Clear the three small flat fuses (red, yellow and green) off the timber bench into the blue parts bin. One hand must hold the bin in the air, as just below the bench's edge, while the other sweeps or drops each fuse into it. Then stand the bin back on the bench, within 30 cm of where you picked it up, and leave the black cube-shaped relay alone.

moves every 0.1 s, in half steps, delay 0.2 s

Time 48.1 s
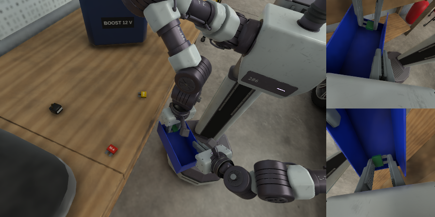C554 R530656333500600500408500460033e497540361 L549650321467557575592500540002e634582274

hold
hold
hold
hold
hold
hold
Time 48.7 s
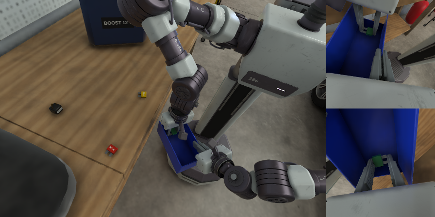C554 R530661333500600500408500460033e496545358 L549650321467557575592500540002e634582274

hold
hold
hold
R503498501500500500510
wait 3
R503486501
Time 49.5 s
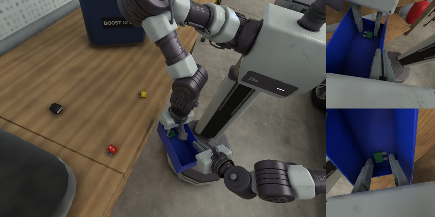C554 R530661333500600500408500460043e496545358 L549650321467557575592500540002e634582274

R503464501
R503440501
R504420503
R497402499501506502500e512440555
R487390493501518502500
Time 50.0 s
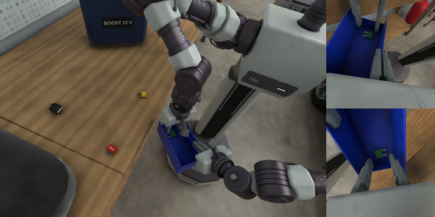C554 R530653333500600500408500460043e497539361 L549650321467557575592500540002e634582274

R461402479500532500500
R426436459500546500500
R402470447502554499500
R393492443502556499500
R395500444501554502500
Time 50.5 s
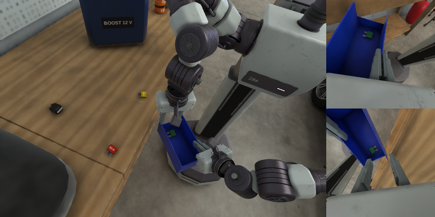C554 R519631327500600499401500484043e499527376 L549650322467558575592500540002e634582274

R402502447499552503500
R408500451499548503500
R412500453499544503500
R419502458501538502500
R430506461501530502500
